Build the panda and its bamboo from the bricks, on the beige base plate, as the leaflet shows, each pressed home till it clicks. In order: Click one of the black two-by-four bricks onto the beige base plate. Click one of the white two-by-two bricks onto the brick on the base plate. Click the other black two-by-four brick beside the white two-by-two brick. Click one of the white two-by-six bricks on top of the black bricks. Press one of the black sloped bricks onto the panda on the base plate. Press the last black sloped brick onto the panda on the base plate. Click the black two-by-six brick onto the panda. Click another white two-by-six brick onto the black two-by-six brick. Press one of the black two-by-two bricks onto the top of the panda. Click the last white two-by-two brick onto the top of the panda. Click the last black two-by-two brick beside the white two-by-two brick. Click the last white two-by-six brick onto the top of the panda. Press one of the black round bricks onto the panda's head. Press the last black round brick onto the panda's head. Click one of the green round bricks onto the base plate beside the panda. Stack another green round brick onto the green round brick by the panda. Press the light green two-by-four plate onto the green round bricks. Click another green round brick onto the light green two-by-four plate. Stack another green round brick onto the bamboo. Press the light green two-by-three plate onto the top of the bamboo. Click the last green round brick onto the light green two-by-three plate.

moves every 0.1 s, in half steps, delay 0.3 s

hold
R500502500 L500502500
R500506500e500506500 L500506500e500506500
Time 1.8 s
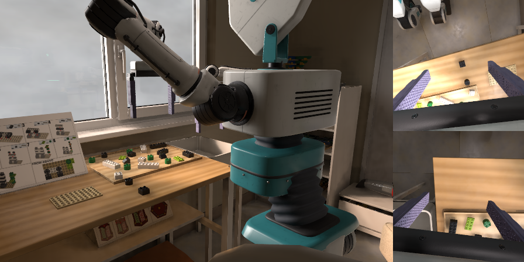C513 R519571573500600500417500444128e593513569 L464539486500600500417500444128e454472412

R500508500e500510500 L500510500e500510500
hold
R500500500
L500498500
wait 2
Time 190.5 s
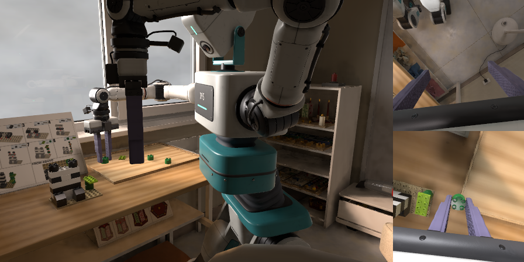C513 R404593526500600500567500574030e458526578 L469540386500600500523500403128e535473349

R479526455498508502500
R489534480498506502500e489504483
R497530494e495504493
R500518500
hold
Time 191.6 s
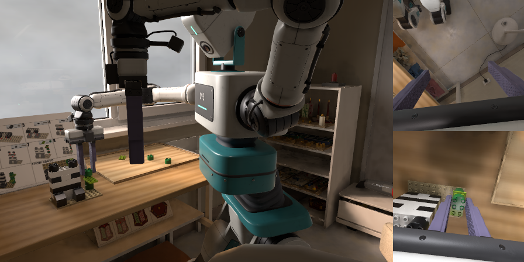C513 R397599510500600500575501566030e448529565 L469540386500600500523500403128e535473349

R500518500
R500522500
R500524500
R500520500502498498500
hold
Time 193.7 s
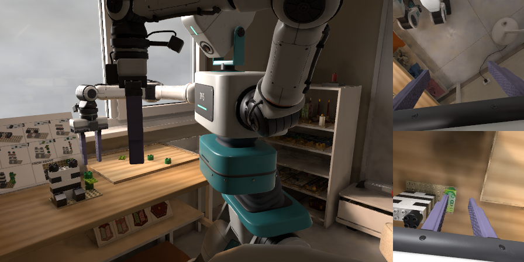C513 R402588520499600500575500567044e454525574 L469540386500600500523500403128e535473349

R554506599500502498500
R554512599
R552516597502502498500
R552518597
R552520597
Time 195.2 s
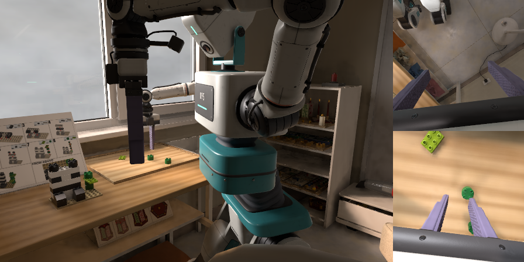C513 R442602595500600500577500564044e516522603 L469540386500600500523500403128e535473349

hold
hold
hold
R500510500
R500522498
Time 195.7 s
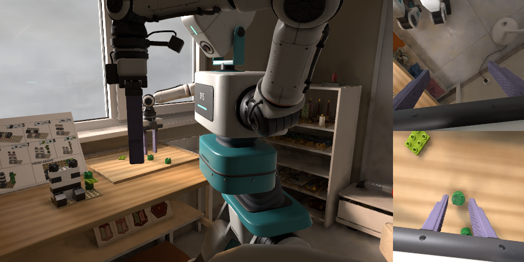C513 R444606598500600500578500563044e517521603 L469540386500600500523500403128e535473349

R500530498
R500530500
R500518500
hold
hold
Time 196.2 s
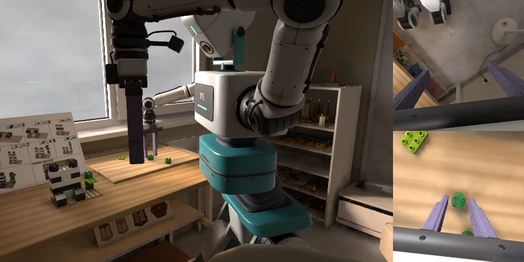C513 R444612598500600500578500563044e515521603 L469540386500600500523500403128e535473349

R500500500500500500460
R500500500500500500460
R500500500500500500460
R500500500500500500461
hold
hold
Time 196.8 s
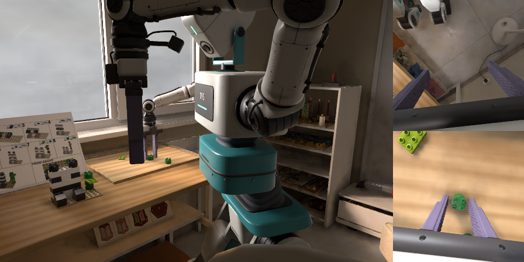C513 R444612597500600500578500563031e515521603 L469540386500600500523500403128e535473349

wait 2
R500482500
R497466494
R485458472
R472460450
R460462429500498500500
R455466418
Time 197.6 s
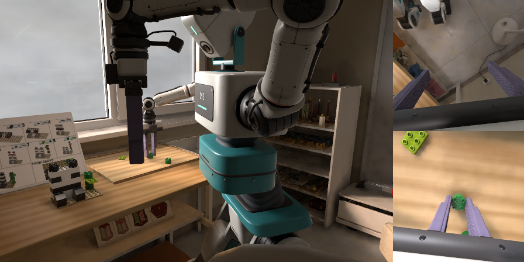C513 R443608596500600500578500563030e515521603 L469540386500600500523500403128e535473349

R454470412
R454474412498498500500
R451476410
R451476410500498498500
R451478410
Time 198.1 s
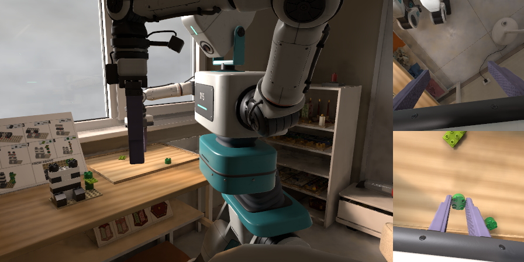C513 R432598576500600501577500564030e500523602 L469540386500600500523500403128e535473349

R451480410500498500500e418502470
R454480412498498502500e420496466
R452480412498498502500
R451482410
R453484408500498500500
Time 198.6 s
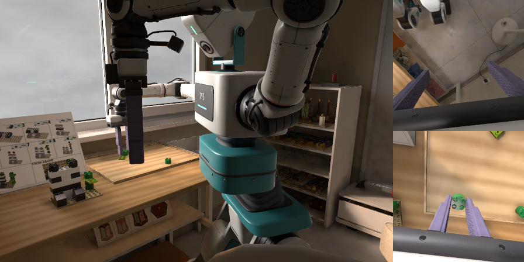C513 R419592551501600501576499565030e478524594 L469540386500600500523500403128e534473349

R453488408
R451490410498498502500
R452492412498498502500
R455500418
R466514439500498502500e459498444
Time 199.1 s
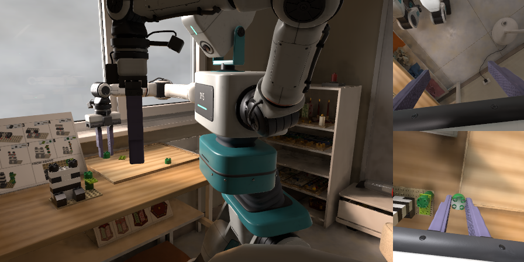C513 R406588527501600500575499566030e457524577 L469540386500600500523500403128e535473349

R480526463
R491528483
R497528494498500500500
R500518500
hold
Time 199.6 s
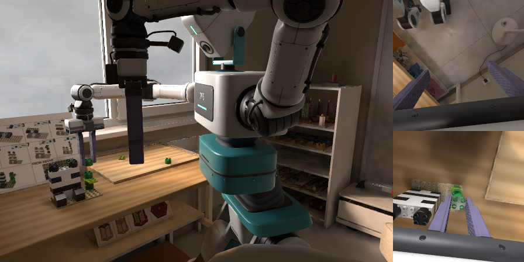C513 R397591510500600500574500567030e448525565 L469540386500600500523500403128e535473349

hold
R500504500
R500510500
R500512500
R500514500
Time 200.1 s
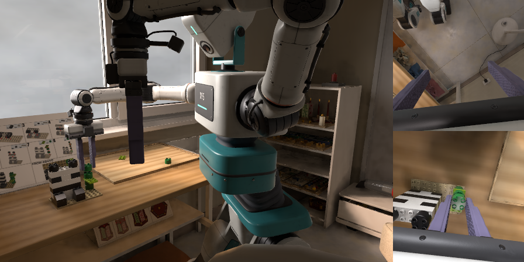C513 R397594510500600500574500567030e448526565 L469540386500600500523500403128e535473349

R500520502
R500524502
R500524502
hold
hold
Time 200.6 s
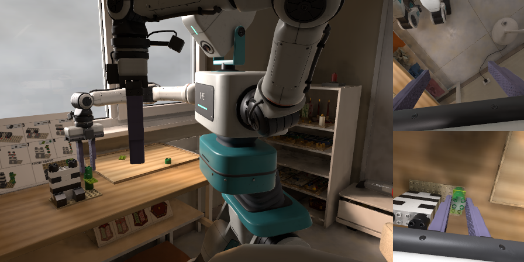C513 R397597510500600500574501567030e448528565 L469540386500600500523500403128e535473349

R500510502
R500502502500500500514
R500500502
hold
hold
hold
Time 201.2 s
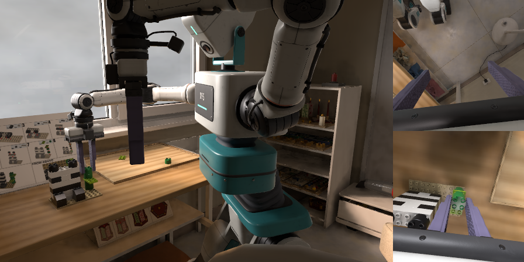C513 R397597510500600500574501567030e448528565 L469540386500600500523500403128e535473349

hold
R500480500
R501462504
R502454524500504500500
R506460550502510498500
R508472576500514498500
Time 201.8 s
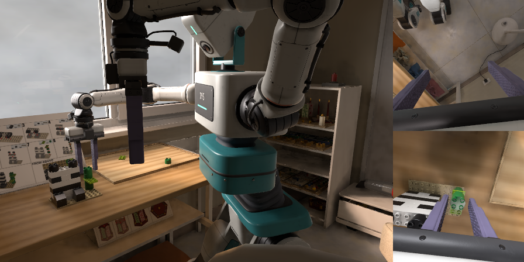C513 R397594510499600499574501567044e448526566 L469540386500600500523500403128e535473349

R511488593500518500500e542492558
R512500603500520500500e548494559
R512506603500520500500e549498553
R512510601500520500500e548502547
R512514601502520500500e547502541
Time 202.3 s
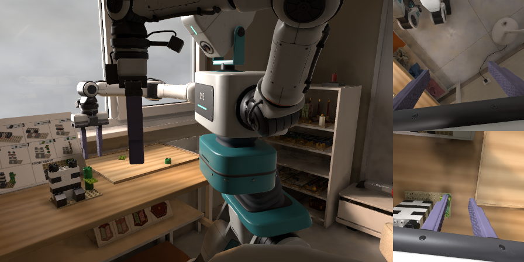C513 R399587528500600500582500558044e458524578 L469540386500600500523500403128e535473349

R510516604502520498500
R510516602500520498500
R512518601500520500500
R512520601502518500500
R510522600502520500500
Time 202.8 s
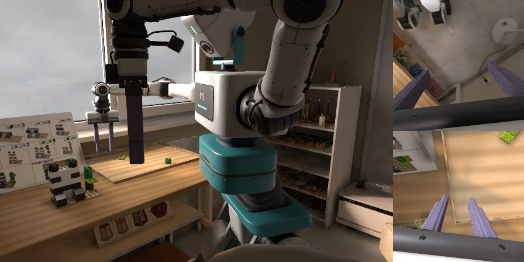C513 R402590557500600500591500541044e471524589 L469540386500600500523500403128e535473349

R510526600500520500500
R509528598500520502500
R511530593502520502500
R509532580502518500500
R506534562502516500500
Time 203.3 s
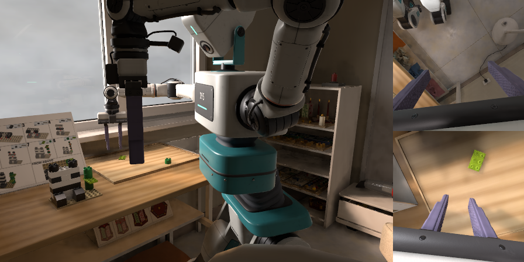C513 R405596584501600499597500524044e480526595 L469540386500600500523500403128e535473349

R504532536502510500500
R502526516
R501514504500502502500
R500504500
hold
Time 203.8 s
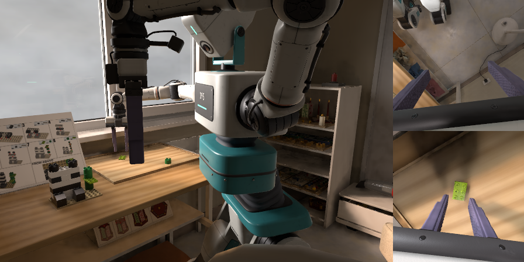C513 R407605600501600500599499510044e480527595 L469540386500600500523500403128e535473349

hold
R500516500
R500530500
R500534500
R498528500
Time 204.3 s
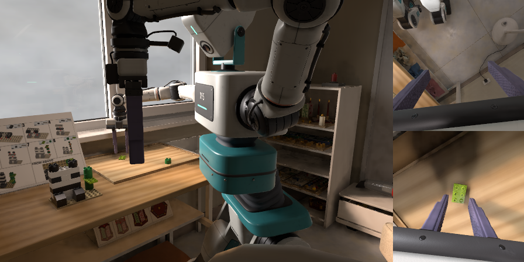C513 R407606601500600500600500510044e481527595 L469540386500600500523500403128e535473349

R500520500
R500510500
R500504500
hold
hold
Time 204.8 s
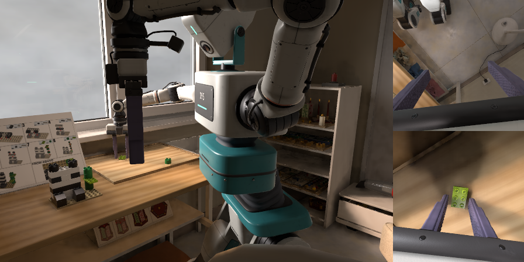C513 R407614601500600500600500510044e480529594 L469540386500600500523500403128e535473349

R500500500500502500460
R500500500500502500460
R500500500500500500460
hold
hold
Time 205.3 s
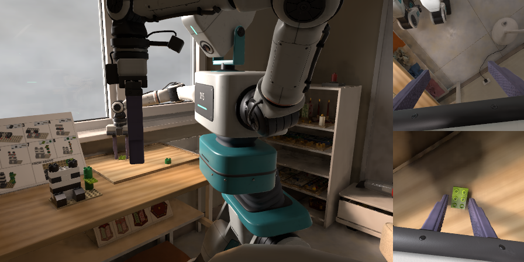C513 R407614601500600500600500509044e480529594 L469540386500600500523500403128e535473349

R500500500500500500490
R500500500500500500490
R500500500500500500490
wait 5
R500482498
R499464492500502500500
R497454468500510500500
R494452438500518498500
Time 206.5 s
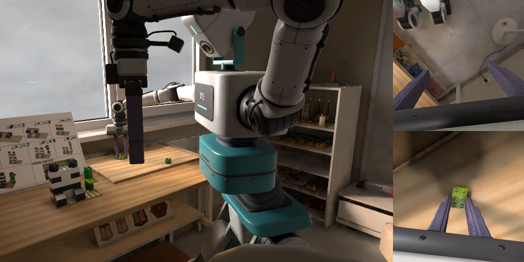C513 R407614601500600500600500509031e480529595 L469540386500600500523500403128e535473349

R491454416500524498500e489488496
R489460405500528500500e483488495
R490464400500530500500
R490466398498530498500
R488468399498530498500
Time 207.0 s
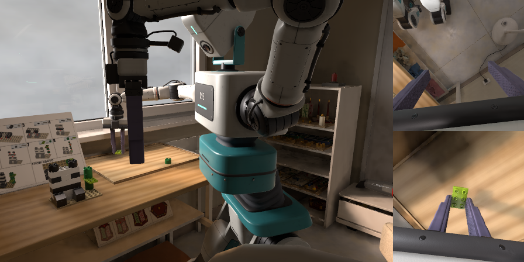C513 R405601586500600500600500494031e479526594 L469540386500600500523500403128e534473349

R488472397500530498500
R488472397500530500500
R490472396498530500500
R490474396498530500500e452490463
R490476396500530498500e446488456
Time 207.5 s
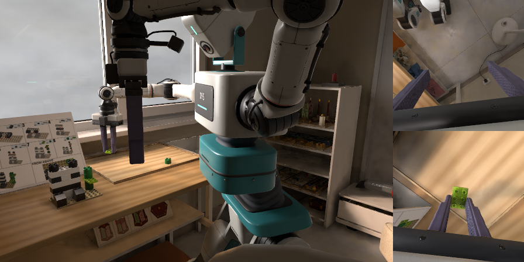C513 R402593558500600501594500466031e469525588 L469540386500600500523500403128e535473349

R488478397500530500500e447490448
R488480397498530500500e451492447
R490484396498528500500
R491492402500528500500
R490508427500522500500
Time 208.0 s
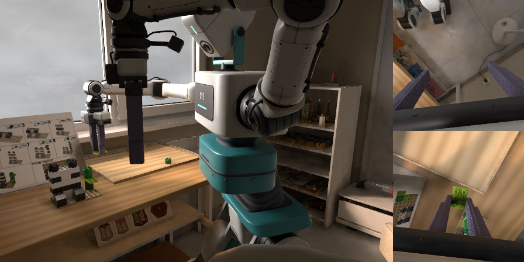C513 R399586530500600501581500441031e455523576 L469540386500600500523500403128e535473349

R494522452498514500500
R497530478498508500500
R499530494
R500518500
hold
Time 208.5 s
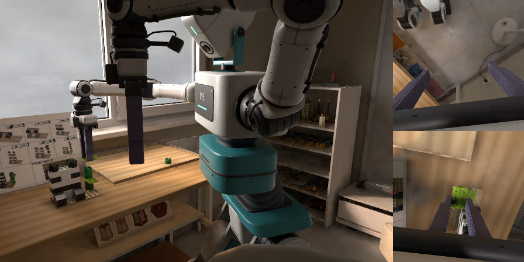C513 R397587510500600500568500426031e448524565 L469540386500600500523500403128e535473349

hold
R500506500
R500510500500498500500
R500512500
R500512500
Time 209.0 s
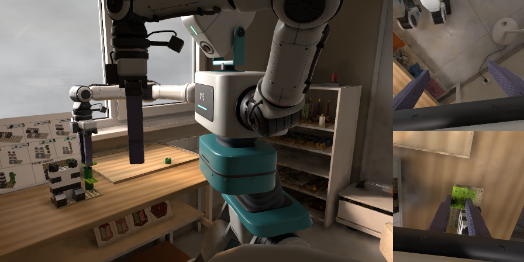C513 R397591510500600500567500426031e448525565 L469540386500600500523500403128e535473349

R500518500
R500524500
R500524500
hold
hold
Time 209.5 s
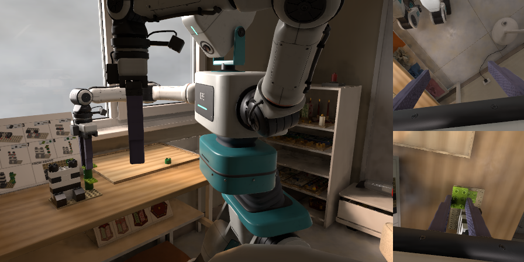C513 R397594510500600500568500427031e448527565 L469540386500600500523500403128e535473349

R500510500
R500502500500500500513
R500500500
hold
hold
hold
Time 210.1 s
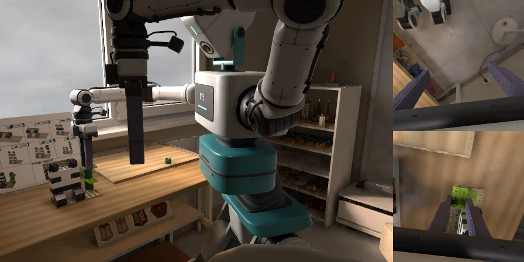C513 R396594510500600500568500427031e448527565 L469540386500600500523500403128e535473349

hold
R502482502
R505466507500498500500e503480508
R522464525500494500500
R544476546500488500500
R561490565500484500500
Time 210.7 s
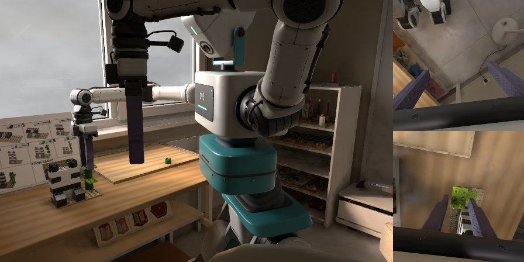C513 R397591510500600500568500427044e448525566 L469540386500600500523500403128e535473349

R573500576500482498500
R577506579500482498500
R578508581500482498500
R580512583500482498500
R580516581502480498500
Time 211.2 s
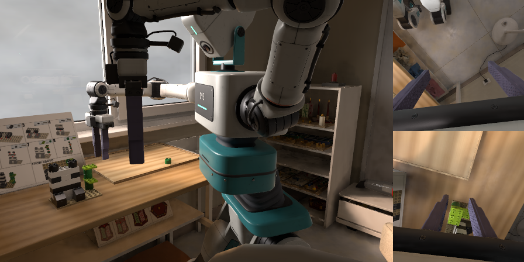C513 R411587525499600500577500436044e464524584 L469540386500600500523500403128e535473349

R577516579502480498500
R578516581500482498500
R578518581500482498500
R577520579500482498500e616492526
R575520579502482498500e614496516
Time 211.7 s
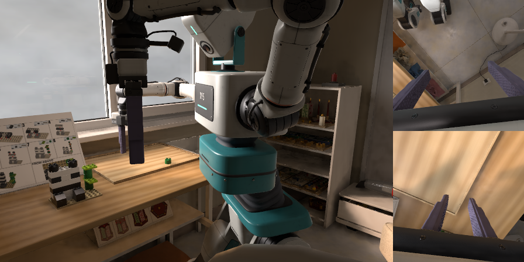C513 R433591547500600500587500451044e492524599 L469540386500600500523500403128e535473349

R575520579502482500500e616494504
R575524579500480500500e614490494
R573528578500480498500e605490487
R563532567502482498500e585492485
R551534555502484500500
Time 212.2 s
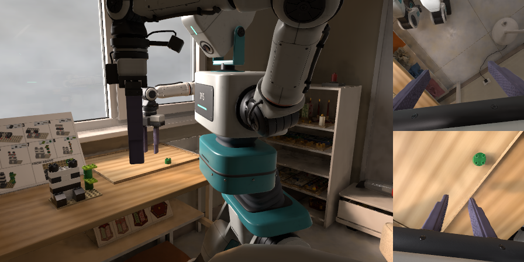C513 R454596569500600500594500467044e524522602 L469540386500600500523500403128e535473349

R532532533500490500500
R515526516500496500500
R505516505
hold
hold
